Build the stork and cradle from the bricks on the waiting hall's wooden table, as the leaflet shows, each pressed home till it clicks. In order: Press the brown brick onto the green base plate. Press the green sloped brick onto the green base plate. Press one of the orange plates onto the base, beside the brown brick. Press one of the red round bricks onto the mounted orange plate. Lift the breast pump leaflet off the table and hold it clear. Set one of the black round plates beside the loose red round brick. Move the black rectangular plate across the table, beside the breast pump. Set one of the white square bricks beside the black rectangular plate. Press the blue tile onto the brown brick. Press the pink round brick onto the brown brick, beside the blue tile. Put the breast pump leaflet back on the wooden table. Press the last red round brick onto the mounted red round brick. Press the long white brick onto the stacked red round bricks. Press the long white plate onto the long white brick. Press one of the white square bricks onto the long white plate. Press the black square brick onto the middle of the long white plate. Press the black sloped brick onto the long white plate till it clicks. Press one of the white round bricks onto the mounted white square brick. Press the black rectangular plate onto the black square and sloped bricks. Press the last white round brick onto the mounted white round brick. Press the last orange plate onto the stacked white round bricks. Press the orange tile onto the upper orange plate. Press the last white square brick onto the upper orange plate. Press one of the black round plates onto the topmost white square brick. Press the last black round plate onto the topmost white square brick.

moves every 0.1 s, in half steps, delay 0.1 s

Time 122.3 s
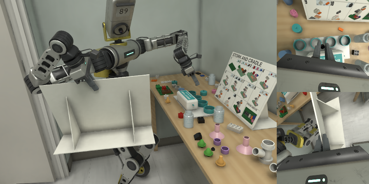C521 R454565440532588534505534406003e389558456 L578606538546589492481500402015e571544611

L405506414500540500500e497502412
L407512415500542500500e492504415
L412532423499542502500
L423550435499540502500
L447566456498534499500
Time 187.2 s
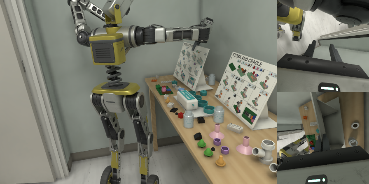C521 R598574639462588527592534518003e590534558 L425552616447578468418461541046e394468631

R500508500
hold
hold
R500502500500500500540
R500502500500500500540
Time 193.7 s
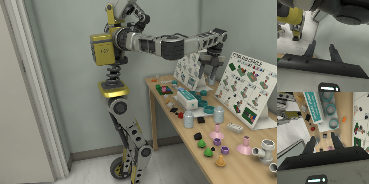C521 R577587502480597513597518516052e532534452 L478552623441578520478461589046e469468656

R415592483494422481500
R415592483496422480500
R418590486498424480500
R431584493501432484500
R445578500505446487500
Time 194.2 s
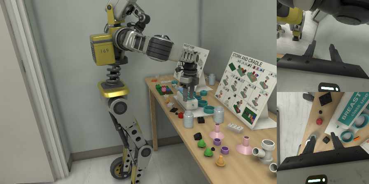C521 R555612498495600499563504577052e518532445 L478552623441578520478461589046e469468656

R463566508503468492500
R480552516
R494530513
hold
hold
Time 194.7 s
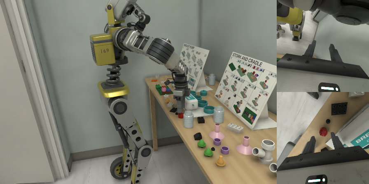C521 R548626500500600500547501588052e519534445 L478552623441578520478461589046e469468656

hold
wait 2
R500500500
R499508502
R500524506
R500536506
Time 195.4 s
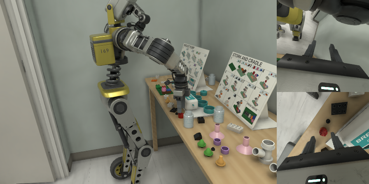C521 R548626500500600500547500588052e519535445 L478552623441578520478461589046e469468656

R501538503
R500530500503500499500
R500520500
R498512499500500500500
R500504500
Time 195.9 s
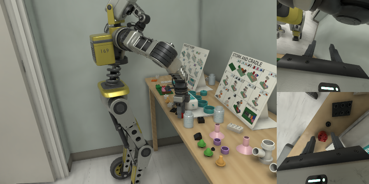C521 R548635501500600501547499588052e522539447 L478552623441578520478461589046e469468656

hold
hold
hold
R500500500500500500460
R500500500500500500460
R500500500500500500460
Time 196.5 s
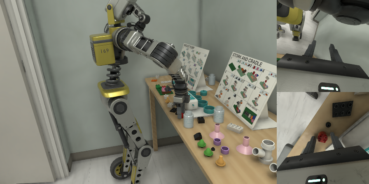C521 R548635501500600500547500588034e522539447 L478552623441578520478461589046e469468656

R500500500500500500490
R500500500500500500490
R500500500500500500490
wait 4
R500466500
R500430500
R500402500500502500500
R501388503500506500500
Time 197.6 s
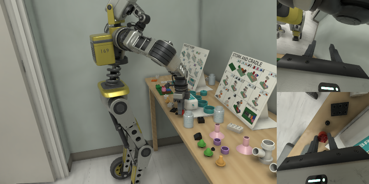C521 R548628501500600500547500588030e520536446 L478552623441578520478461589046e469468656

R507380509500508500500
R513382524499510502500
R512412563499510502500
R509448603499510502500e597540542
R502476623500510500500e621546567
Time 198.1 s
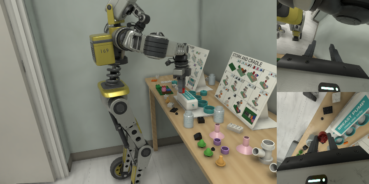C521 R550599507500600500554500584030e517531444 L478552623441578520478461589046e469468656

R494490627500510500500
R473498626500510500500
R457498623502512501500
R436502611502512501500
R422504602502510501500
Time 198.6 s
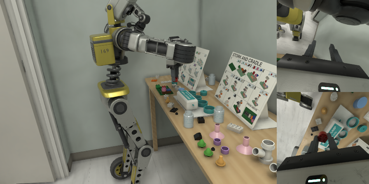C521 R545595541500600500562500579030e548543469 L478552623441578520478461589046e469468656

R418504601500510500500
R428508604500512500500e540526647
R454514613502512501500e521522641
R484518619502510501500
R513524621502510501500
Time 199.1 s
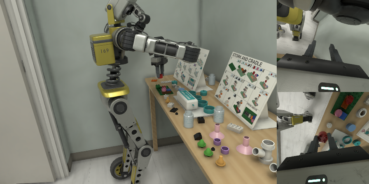C521 R527597570500600499570500572030e560551507 L478552623441578520478461589046e469468656

R534530620502510501500
R542542612502510501500
R540556597503510499500
R531568568503510499500
R520572541503508499500
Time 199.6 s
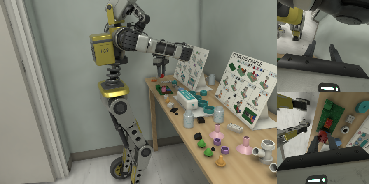C521 R534607600500600499576501565030e557555532 L478552623441578520478461589046e469468656

R512566519503506499500
R506556506
R504544501500502500500
R503532499500504500500
R501518498
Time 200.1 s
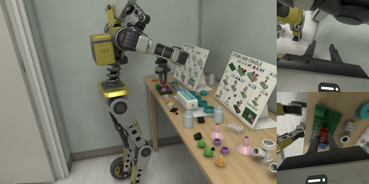C521 R536623606500600500579500561030e553562536 L478552623441578520478461589046e469468656

hold
hold
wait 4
R501500503
hold
hold
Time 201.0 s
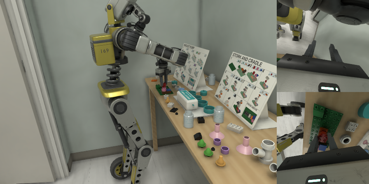C521 R537626606500600500580500560030e552563536 L478552623441578520478461589046e469468656

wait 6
R502502501
R502506501
R500510500
R499510497
R499514497
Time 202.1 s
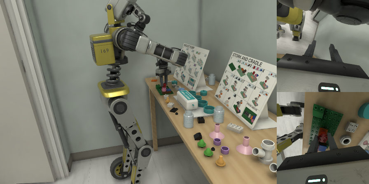C521 R537627606500600500580500560030e552563536 L478552623441578520478461589046e469468656

R499518497
R499516496
R499516496
R499516496497500501500
hold
R499508497
R500502500500500500500
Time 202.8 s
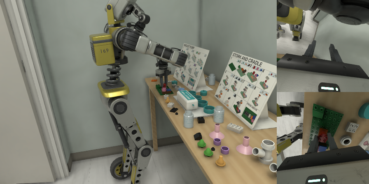C521 R537627606500600500580500560030e552563536 L478552623441578520478461589046e469468656

R500500500
hold
hold
R500500500500500500516
hold
hold
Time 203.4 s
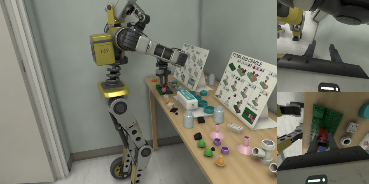C521 R537627606500600500580500560045e552563536 L478552623441578520478461589046e469468656

hold
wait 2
R500468500500504500506
R502436494500510500500
R512416479500530500500
R522416455499552502500
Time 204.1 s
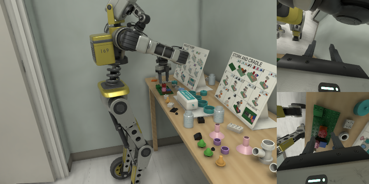C521 R537618605500600500584500555052e554561535 L478552623441578520478461589046e469468656

R535438425499564502500
R547468402498566499500e517500398
R553490389498566499500
R555502386499566502500
R552506387499568502500
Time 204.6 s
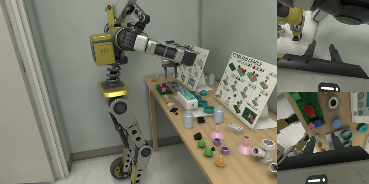C521 R549607582500600500600500498052e559557514 L478552623441578520478461589046e469468656

R551504389498568499500
R551504389498566499500
R554504387500564500500
R552504387500566500500
R551504389498566499500
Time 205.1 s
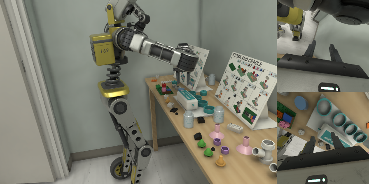C521 R563608551500600501580500440052e552555482 L478552623441578520478461589046e469468656

R553504389497566501500
R553504389499566502500
R551504389500566500500
R551504389498566499500
R554504387498564499500
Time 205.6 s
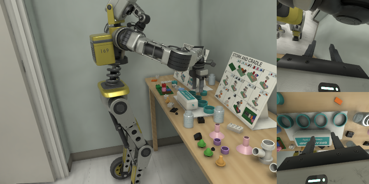C521 R577609520499600500528500404052e539548461 L478552623441578520478461589046e469468656

R554504387500564500500
R553504389501566498500
R553504389498566499500
R553502389498566499500
R551504389498566499500
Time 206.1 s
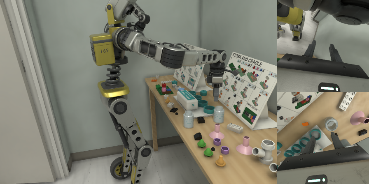C521 R592610490499600500467500406052e532543453 L478552623441578520478461589046e469468656

R549512390500566500500
R547522396500562500500
R534542414498548499500
R520558435498532499500
R506562460498516499500
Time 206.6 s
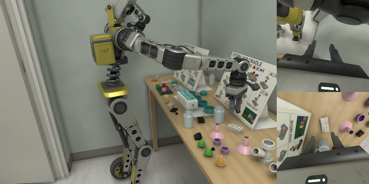C521 R603617463499600500423500437052e533545455 L478552623441578520478461589046e469468656

R498554480
R498534495
hold
hold
hold
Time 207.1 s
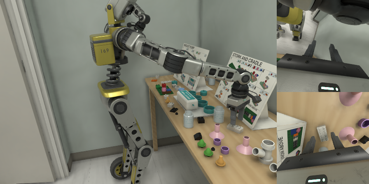C521 R603626459500600500420500440052e535549458 L478552623441578520478461589046e469468656

hold
R496516505501498498500
R495532509e501504503
R495538507
R501534503
R500526500
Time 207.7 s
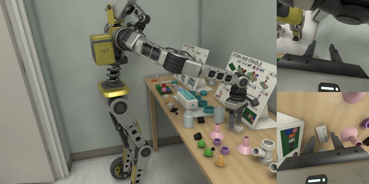C521 R603631460500600500421500439052e535550458 L478552623441578520478461589046e470468656

R500516500
R500508500
hold
hold
R500500500500500500460
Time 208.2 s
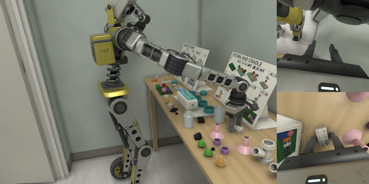C521 R603635460500600500421500439052e536552460 L478552623441578520478461589046e470468656

R500500500500500500460
R500500500500500500460
R500500500500500500490
R500498500500500500490
R500498500500500500490
hold
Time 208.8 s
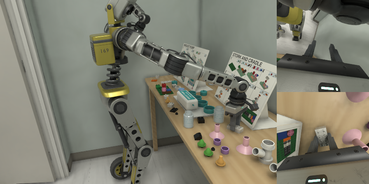C521 R603635460500600500421500439030e536552460 L478552623441578520478461589046e470468656

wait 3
R500468500500498500500
R500432500500494500500
R495402507500482500500
R487392519500472500500
R471404547499468502500
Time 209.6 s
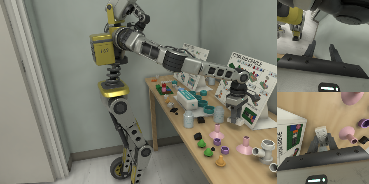C521 R603622461501600500425501434030e533546456 L478552623441578520478461589046e470468656

R456430578501466503500
R442464600501466503500
R436488611502466501500
R433502614502464501500
R433506612501464503500
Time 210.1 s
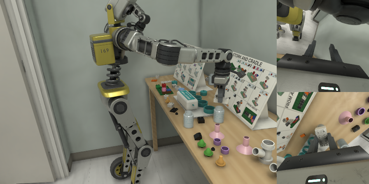C521 R590606482501600500449500414030e527538449 L478552623441578520478461589046e470468656

R435506615499466502500
R435504615499466502500
R433504614501466503500
R433504612502466501500e541528535
R435504613500466500500
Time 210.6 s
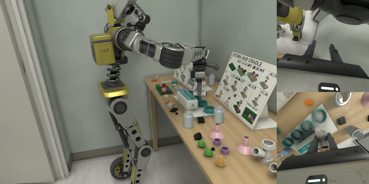C521 R572607512500600500479500402030e531543454 L478552623441578520478461589046e470468656

R436502611500466500500
R437504609501466503500
R440502606502468501500
R446502594500472500500
R454502577500476500500
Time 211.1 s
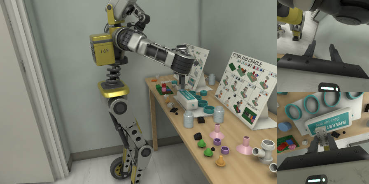C521 R555608542500600500511500401030e545555471 L478552623441578520478461589046e469468656

R464502560502482501500
R473502546502486501500
R479500535500490500500
R484500526500492500500
R493500514
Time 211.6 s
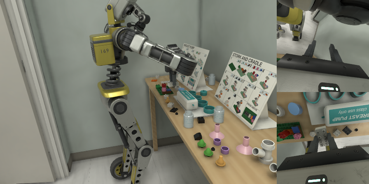C521 R546608558500600500527500404030e551561486 L478552623441578520478461589046e469468656

hold
hold
B500500501
B500500508
B500500521
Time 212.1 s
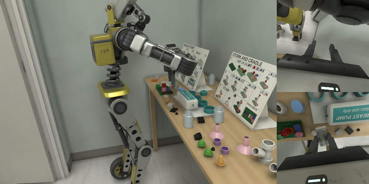C521 R545608560500600500529500404030e552562488 L478552623441578520478461589046e469468656

R499500502 B500500535
R499500502500498500500 B500500548
R499500502 L497500501 B500500559
B500500567
B500500571
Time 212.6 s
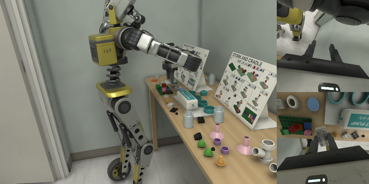C521 R544609575500600500546500411030e562562503 L467552626439578510463461584046e455468656

B500500573
B500500571
B500500565
B500500556
B500500546
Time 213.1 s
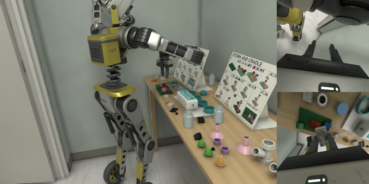C521 R537608596500600500567500426030e574562532 L450552625438578493443461572046e430468652

B500500533
L502500501 B500500518
R501500498
hold
hold
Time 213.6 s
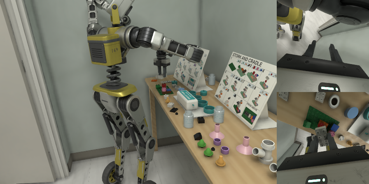C521 R534608602500600500573500432030e576562544 L445552624439578488437461567046e421468649

hold
R506518508500468500500
R509534516500434500500
R511540518500416500500
R508540513500410500500
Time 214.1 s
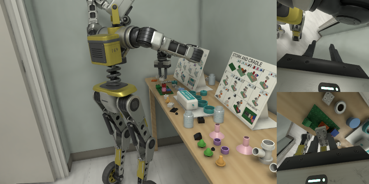C521 R536613604500600500591500458030e576562544 L445552624439578488437461567046e421468649

R504536508500418500500
R501528503502434501500
R499516502502462501500
hold
R500500500500498500500
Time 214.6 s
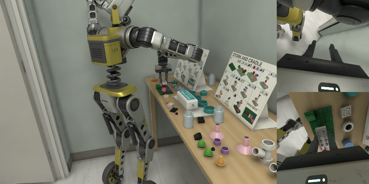C521 R536621606499600500599500514030e576561545 L445552624439578488437461567046e421468649

hold
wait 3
R502500501
R502502501
R502502501
hold
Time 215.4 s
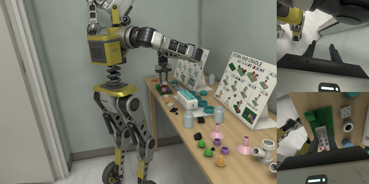C521 R537621606499600500599500514030e576561545 L445552624439578488437461567046e421468649

hold
hold
hold
hold
hold
hold
R498500499
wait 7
R500504500
R500508500
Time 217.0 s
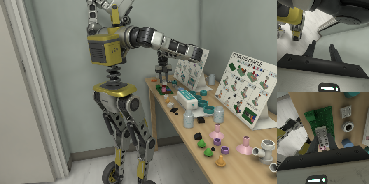C521 R537621606499600500599500514030e576561545 L445552624439578488437461567046e421468649

R500510500
R501510498
R501512498498500499500
R501516496
R499518496
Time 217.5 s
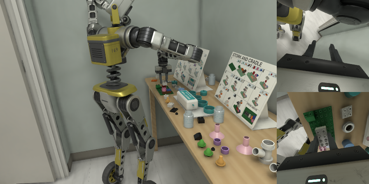C521 R537622606500600500599500514030e576562545 L445552624439578488437461567046e421468649

R499516496
hold
R499514496
R501508498
R500502500500500500500
R500500500
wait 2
R500500500500500500516
hold
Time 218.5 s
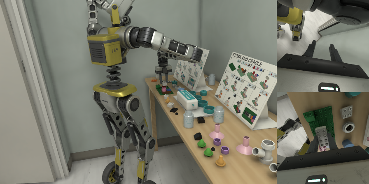C521 R537623606500600500599500514030e576562546 L445552624439578488437461567046e421468649

hold
hold
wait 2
R501470504500500500506
R502440511500502500500
R508434537500518500500
